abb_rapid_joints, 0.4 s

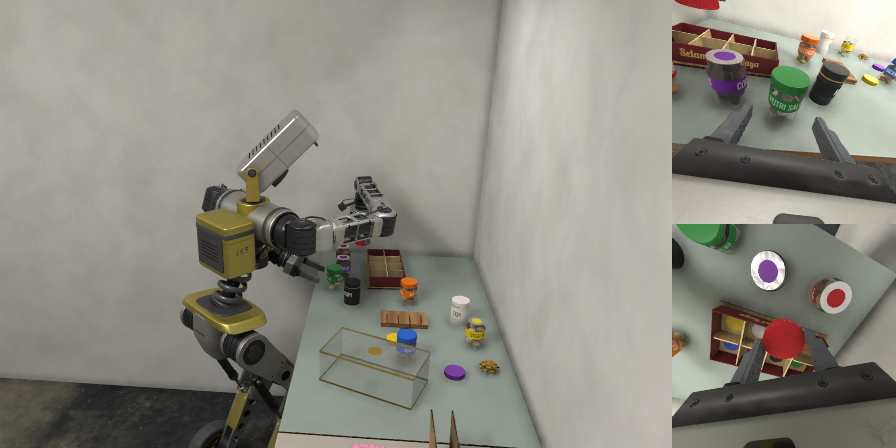R joints 88 13 -81 73 85 -98 -108, 509 -36 139, 1 -1 -100, 22 98 -1, 55. L joints 70 39 -126 136 -36 -53 -82, 304 -19 50, 54 -77 -34, -82 -58 0, 84. Torso joints 316. Base. Camera -955 -1383 938, 66 67 -35, 72 -70 2
T_ROB_R: MoveAbsJ [87.9,12.9,-80.9,72.5,84.8,-97.7,-108.4], vmax, fine, tool0;
T_ROB_R: g_MoveTo 55.4;
T_ROB_L: MoveAbsJ [69.6,39.1,-125.6,136.1,-36.3,-52.6,-82.5], vmax, fine, tool0;
T_ROB_L: g_MoveTo 83.8;
Set_torso [315.9];
Set_base [0.0,0.0,0.0];

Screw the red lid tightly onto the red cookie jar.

T_ROB_R: MoveAbsJ [87.9,2.6,-81.1,69.6,84.7,-97.7,-136.2], vmax, fine, tool0;
T_ROB_R: g_MoveTo 45.4;
T_ROB_L: MoveAbsJ [69.6,39.1,-125.6,136.1,-36.2,-52.6,-82.5], vmax, fine, tool0;
